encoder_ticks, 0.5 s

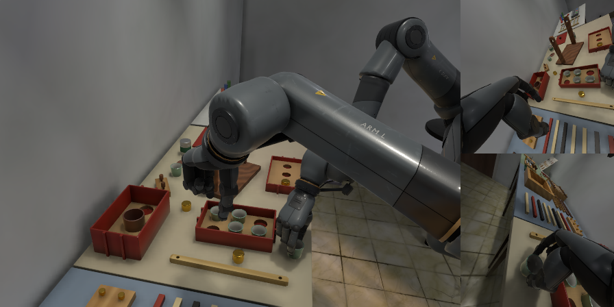R joints 138 15 -126 116 144 8 -5, 400 149 37, 0 0 -100, 19 98 0, 22, tips 16 19 123, 26 70 124, 6 43 72, -13 40 64. L joints 95 120 -76 113 123 -67 -14, 480 421 304, 0 -1 -100, -88 48 0, 28, tips 17 -15 124, 26 -77 125, 6 -44 75, -13 -40 66. Torso joints 522. Base. Camera 239 816 636, 42 -78 -46, -87 -49 4
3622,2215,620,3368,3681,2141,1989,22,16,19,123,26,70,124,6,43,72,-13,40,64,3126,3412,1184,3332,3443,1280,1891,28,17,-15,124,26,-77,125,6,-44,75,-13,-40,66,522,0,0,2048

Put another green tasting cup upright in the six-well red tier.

3630,2249,632,3378,3673,2119,1997,6,17,29,121,25,61,122,6,44,67,-13,40,59,3126,3413,1184,3333,3443,1280,1892,28,17,-15,124,26,-76,125,6,-44,75,-13,-40,66,523,0,0,2048
